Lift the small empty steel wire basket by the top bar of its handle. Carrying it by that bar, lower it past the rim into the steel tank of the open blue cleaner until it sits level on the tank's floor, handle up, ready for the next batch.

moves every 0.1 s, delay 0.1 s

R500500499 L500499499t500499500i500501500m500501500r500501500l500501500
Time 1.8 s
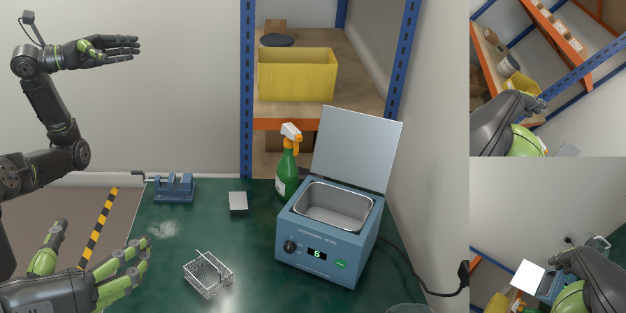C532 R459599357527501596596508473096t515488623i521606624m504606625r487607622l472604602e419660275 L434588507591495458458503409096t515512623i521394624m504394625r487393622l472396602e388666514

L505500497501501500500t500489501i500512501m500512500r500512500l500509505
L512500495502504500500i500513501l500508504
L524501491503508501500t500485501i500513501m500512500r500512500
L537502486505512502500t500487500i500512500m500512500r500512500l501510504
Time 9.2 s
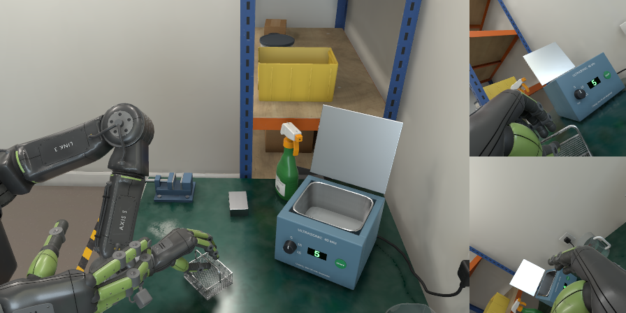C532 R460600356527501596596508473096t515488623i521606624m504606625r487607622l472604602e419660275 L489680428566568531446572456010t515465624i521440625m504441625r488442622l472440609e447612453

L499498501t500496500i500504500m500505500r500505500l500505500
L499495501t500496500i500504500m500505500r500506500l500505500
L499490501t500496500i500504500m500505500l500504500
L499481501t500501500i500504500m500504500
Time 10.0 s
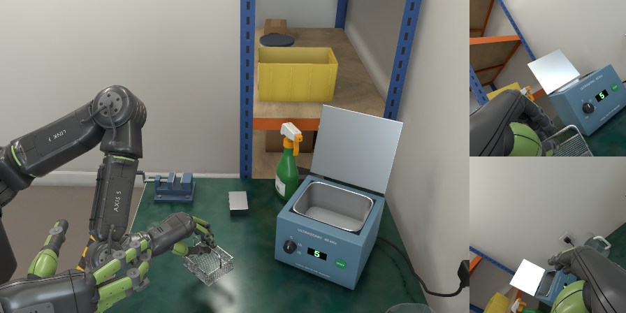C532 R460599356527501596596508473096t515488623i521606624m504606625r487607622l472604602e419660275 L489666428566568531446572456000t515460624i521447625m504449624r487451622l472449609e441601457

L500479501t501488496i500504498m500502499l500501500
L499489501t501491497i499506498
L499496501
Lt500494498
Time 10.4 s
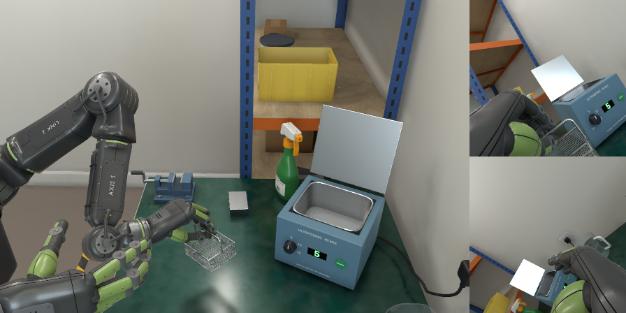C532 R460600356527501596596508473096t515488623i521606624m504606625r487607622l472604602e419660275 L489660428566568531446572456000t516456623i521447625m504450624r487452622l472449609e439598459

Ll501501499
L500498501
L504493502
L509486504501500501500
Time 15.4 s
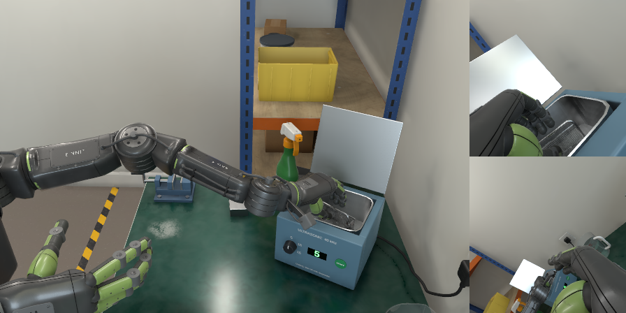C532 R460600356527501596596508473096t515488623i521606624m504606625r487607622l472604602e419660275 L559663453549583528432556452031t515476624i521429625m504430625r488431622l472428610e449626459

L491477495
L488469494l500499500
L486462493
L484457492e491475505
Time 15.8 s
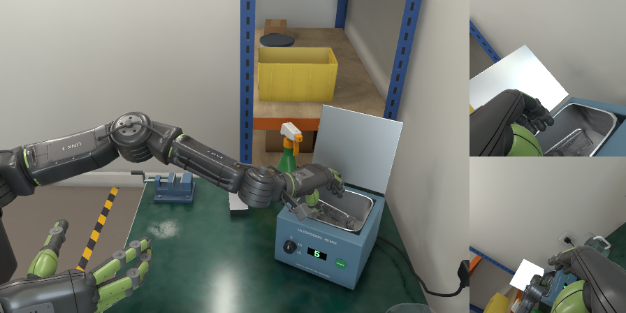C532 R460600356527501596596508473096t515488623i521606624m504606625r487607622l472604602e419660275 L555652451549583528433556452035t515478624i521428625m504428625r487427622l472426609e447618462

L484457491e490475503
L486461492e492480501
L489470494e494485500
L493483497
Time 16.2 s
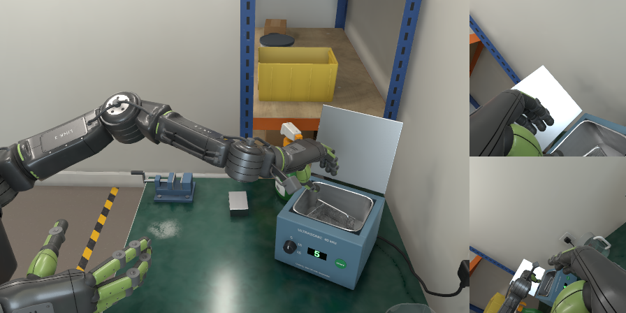C532 R460599356527501596596508473096t515488623i521606624m504606625r487607622l472604602e419660275 L549635447549583528433556452035t515478624i521428625m504428625r487427622l472426609e443608463

hold
hold
hold
hold
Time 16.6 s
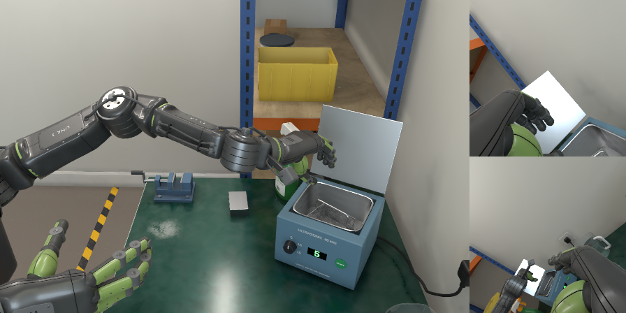C532 R460600356527501596596508473096t515488623i521606624m504606625r487607622l472604602e419660275 L548632446548583528433556452035t515478624i521428625m504428625r487427622l472426609e443608463

hold
hold
hold
hold
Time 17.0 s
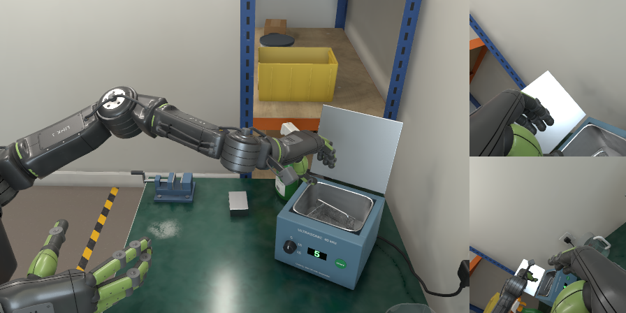C532 R460600356527501596596508473096t515488623i521606624m504606625r487607622l472604602e419660275 L548632446549583528433556452035t515478624i521428625m504428625r487427622l472426609e443608463

hold
hold
hold
hold
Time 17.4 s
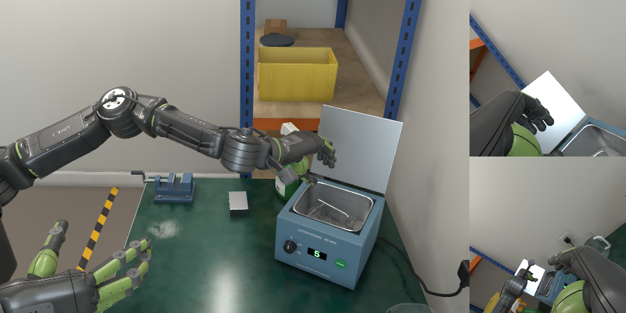C532 R460600356527501596596508473096t515488623i521606624m504606625r487607622l472604602e419660275 L548632446549583528433556452035t515478624i521428625m504428625r487427622l472426609e443608463

done
